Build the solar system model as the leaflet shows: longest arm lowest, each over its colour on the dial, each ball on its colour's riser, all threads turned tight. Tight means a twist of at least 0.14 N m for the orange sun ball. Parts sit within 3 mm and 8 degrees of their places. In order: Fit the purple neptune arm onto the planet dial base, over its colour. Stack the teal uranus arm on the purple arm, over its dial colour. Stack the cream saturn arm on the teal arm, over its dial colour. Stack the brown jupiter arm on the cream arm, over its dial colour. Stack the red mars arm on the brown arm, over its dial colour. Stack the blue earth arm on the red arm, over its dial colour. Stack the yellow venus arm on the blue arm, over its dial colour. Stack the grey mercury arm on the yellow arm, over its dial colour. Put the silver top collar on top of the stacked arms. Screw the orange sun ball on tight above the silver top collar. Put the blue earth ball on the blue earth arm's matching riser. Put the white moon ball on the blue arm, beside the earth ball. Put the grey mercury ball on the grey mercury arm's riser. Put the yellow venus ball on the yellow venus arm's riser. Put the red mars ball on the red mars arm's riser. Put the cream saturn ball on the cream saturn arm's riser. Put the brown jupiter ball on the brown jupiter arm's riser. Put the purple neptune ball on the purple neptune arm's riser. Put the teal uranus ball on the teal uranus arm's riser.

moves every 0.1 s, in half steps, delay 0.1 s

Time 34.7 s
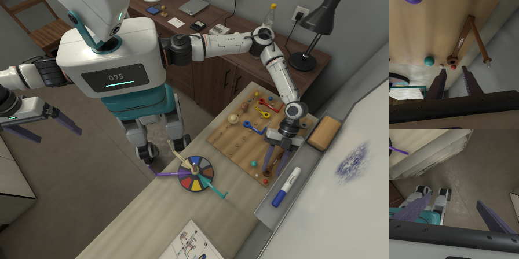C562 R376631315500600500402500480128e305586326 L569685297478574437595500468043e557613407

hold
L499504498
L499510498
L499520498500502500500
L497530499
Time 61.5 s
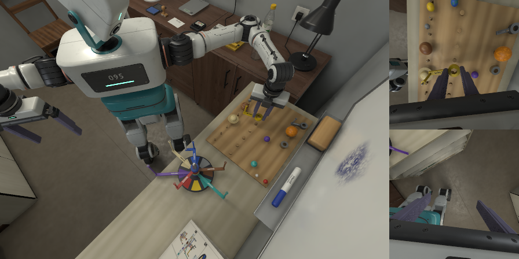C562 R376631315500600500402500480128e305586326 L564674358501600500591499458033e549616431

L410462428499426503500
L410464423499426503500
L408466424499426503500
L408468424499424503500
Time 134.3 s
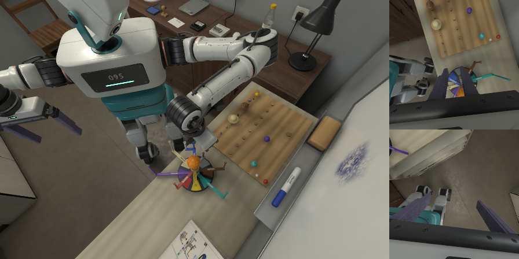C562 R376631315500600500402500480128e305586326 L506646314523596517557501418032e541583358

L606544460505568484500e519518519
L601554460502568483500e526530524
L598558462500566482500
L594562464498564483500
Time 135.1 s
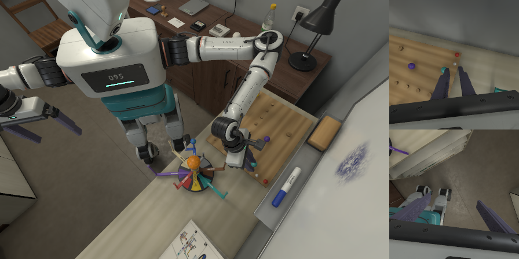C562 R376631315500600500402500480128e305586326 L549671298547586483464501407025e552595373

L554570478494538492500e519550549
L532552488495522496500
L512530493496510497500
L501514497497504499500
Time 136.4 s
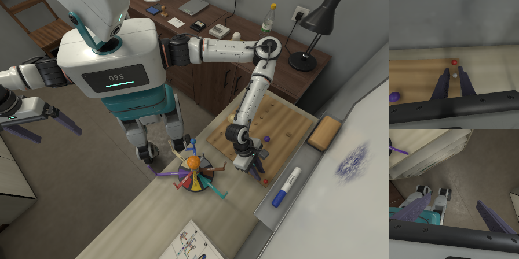C562 R376631315500600500402500480128e305586326 L559689294546583468443500418025e556606380

L500512500500500500475
L500504500
hold
hold
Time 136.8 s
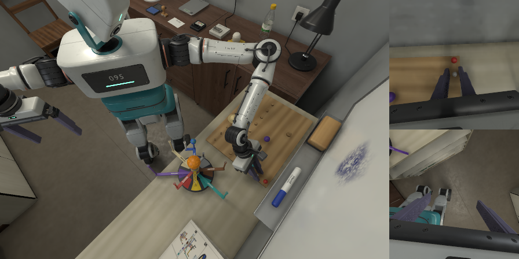C562 R376631315500600500402500480128e305586326 L559692294546583468443500418025e556607379

hold
L500500500
L498490501
L496472502
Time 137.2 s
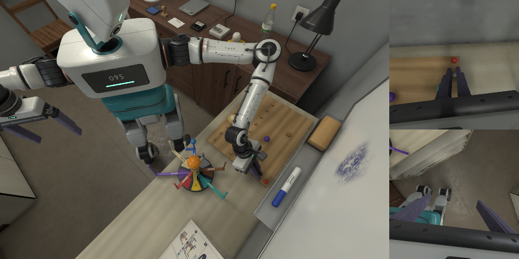C562 R376631315500600500402500480128e305586326 L559692294546583468443500418012e556607379

L483448507500496500500
L461424516500492500500
L440412527500488500500
L421414535501486502500
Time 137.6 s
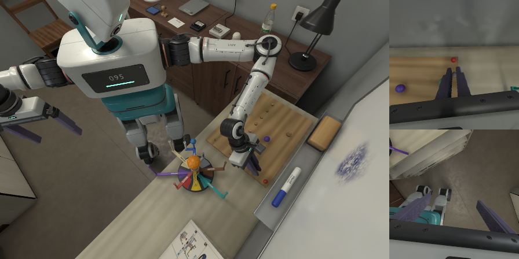C562 R376631315500600500402500480128e305586326 L553679297547583469446499416012e556605382

L410424539503482501500
L404432541502480499500
L400438542502480499500
L396444543503480501500
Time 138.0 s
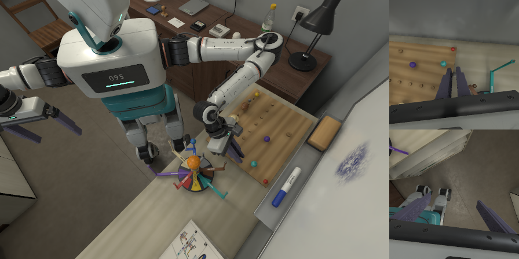C562 R376631315500600500402500480128e305586326 L536664304550583474455499411012e554599376

L392448543503480501500e451430424
L390452544503480501500e428400427
L388456545503478501500e405380439
L387462548501476502500e392388450
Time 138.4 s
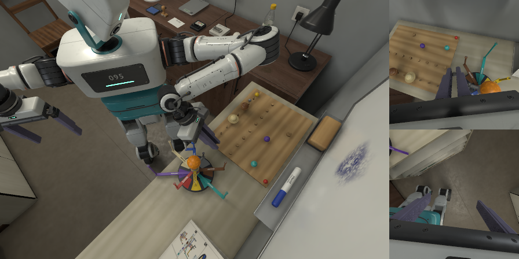C562 R376631315500600500402500480128e305586326 L509651315553583483470500404012e542583360

L389472547501476502500e392418450
L390484544501476502500e395450447
L409500537501480502500e412476454
L441516525501488502500e444494466
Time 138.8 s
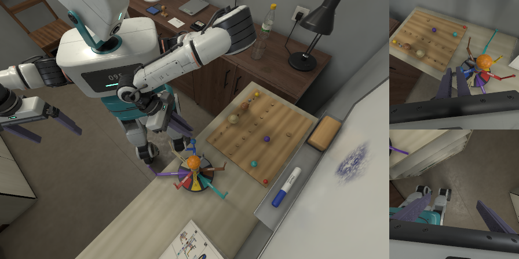C562 R376631315500600500402500480128e305586326 L486645325556582492487499401012e519564349

L470522511e471502479
L488512504501498502500
hold
hold
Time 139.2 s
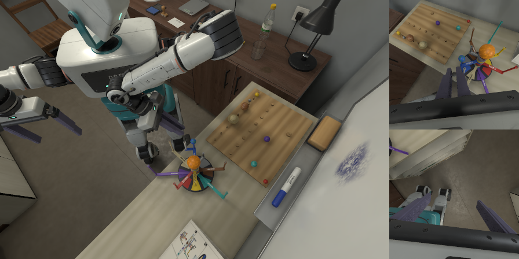C562 R376631315500600500402500480128e305586326 L480648327556583495491500400012e511563344

hold
L507504487
L512506476
L515506467
L515504465
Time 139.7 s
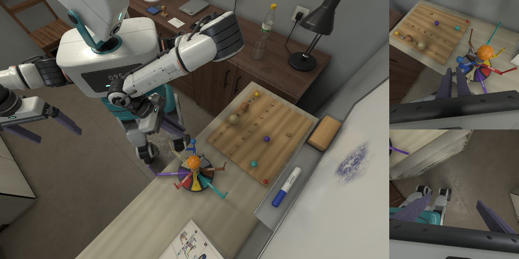C562 R376631315500600500402500480128e305586326 L481649325556583495491500400012e512565343

L511504474
L508506485
L503508494
L501510497
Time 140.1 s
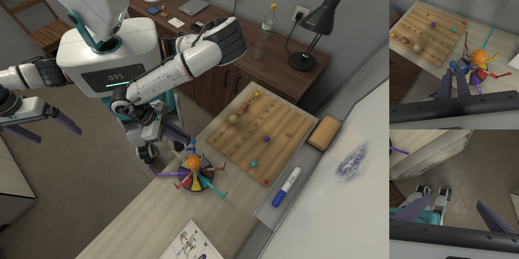C562 R376631315500600500402500480128e305586326 L484650319556583495491500400012e513567342

L500512500
L498512501
L498512501
L500510500
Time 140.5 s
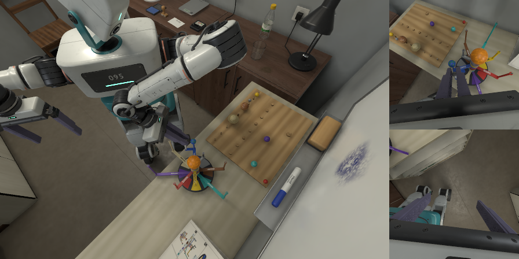C562 R376631315500600500402500480128e305586326 L484652319556583495491500400012e513568341

hold
hold
hold
L500500500501500502511
hold
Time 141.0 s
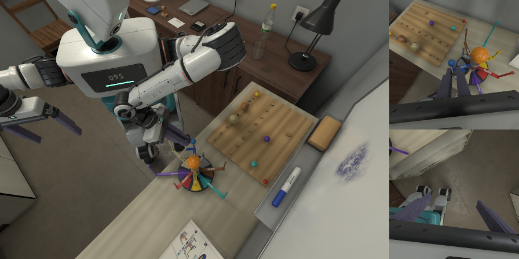C562 R376631315500600500402500480128e305586326 L484654319556583495491500400012e513568341

L500500500500500500500
hold
hold
hold
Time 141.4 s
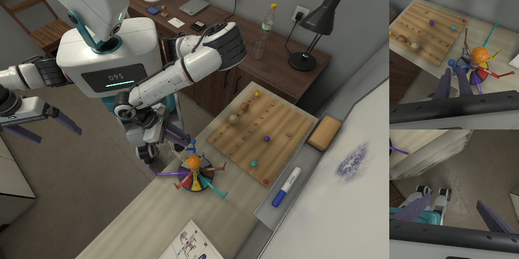C562 R376631315500600500402500480128e305586326 L484654319555583495491500400023e513569341

L502492499500500500505
L504476498
L524472499500494504500
L560480498499488512500e571502553
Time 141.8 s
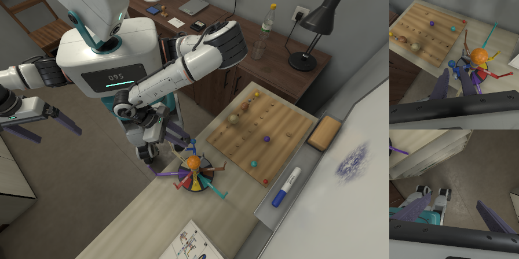C562 R376631315500600500402500480128e305586326 L484651319555583495491500400028e514568342

L595496504497484520500e604510585
L608510516493480529500e626534614
L611522530491478530500e628564631
L612530545490478523500e606584636
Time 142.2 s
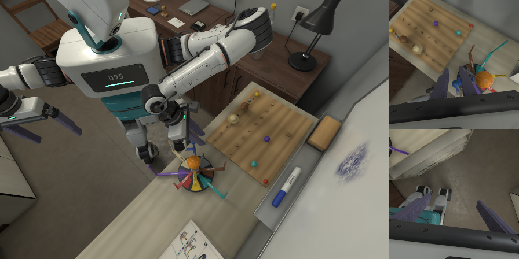C562 R376631315500600500402500480128e305586326 L502650320542591499503497400028e536571360

L608534559494476514500e581592632
L602536568501474506500e553588612
L595538577504472500500
L588538585507474496500
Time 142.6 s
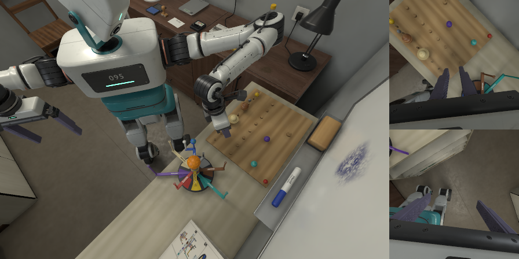C562 R376631315500600500402500480128e305586326 L526657332529596501522494403028e554591389

L583540592507474496500
L578540597504474500500e490608609
L572540602504476503500e469582618
L569540610504476503500e454550626
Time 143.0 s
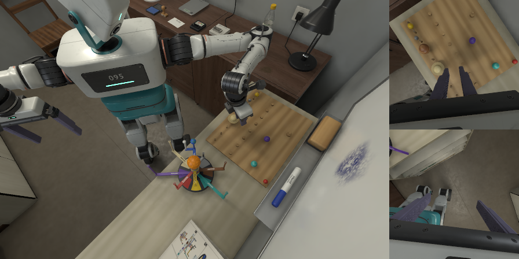C562 R376631315500600500402500480128e305586326 L544666351527596509541497409028e556616412

L561538612502478504500e441524624
L555540613500480504500e430492621
L550542612497482504500e422464614
L543542608497484504500e420450601
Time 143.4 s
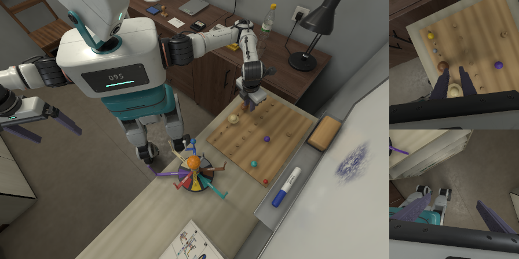C562 R376631315500600500402500480128e305586326 L557676376520597514556500417028e543622441

L534540595496486502500e429466571
L521534566498492501500
L510526536500496500500
L505512513500498500500
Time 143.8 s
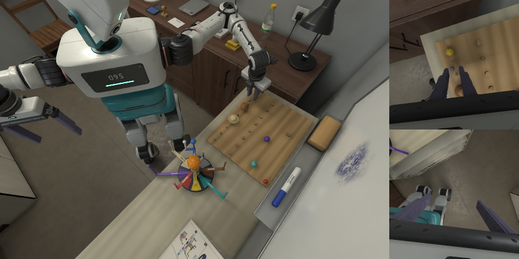C562 R376631315500600500402500480128e305586326 L565685396516598513563500423028e528615457

hold
L500500500
hold
L499502498
L499508498
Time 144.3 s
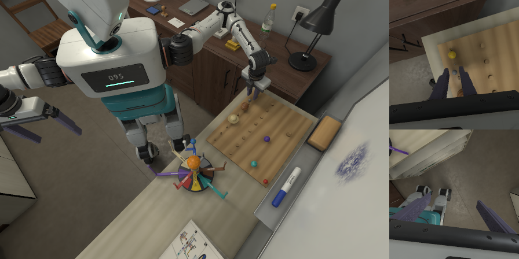C562 R376631315500600500402500480128e305586326 L565686398516598513564500423028e526615458

L497516499
L498528501
L500532500
L500524500
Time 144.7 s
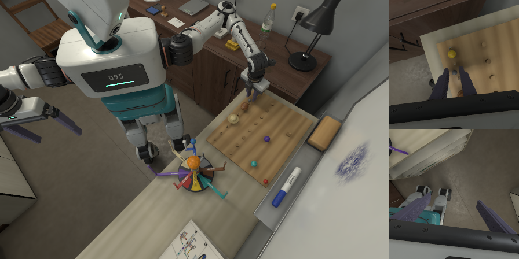C562 R376631315500600500402500480128e305586326 L565690397516598513564500423028e527615458

L500514500500500500472
hold
hold
hold
